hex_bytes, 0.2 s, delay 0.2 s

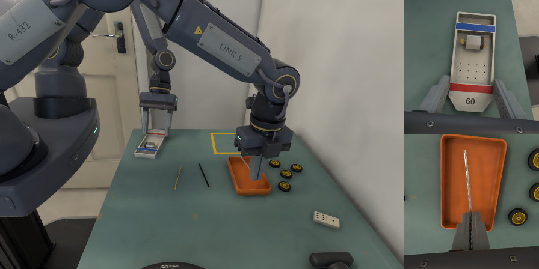R 139 348 423, 0 100 0, 96 0 27, 2. L -131 371 642, -6 87 -50, -99 0 12, 60. Camera 390, 2 50 86, 100 -4 0

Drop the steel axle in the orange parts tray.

7F380A897800800800FF38008008008008008008C1
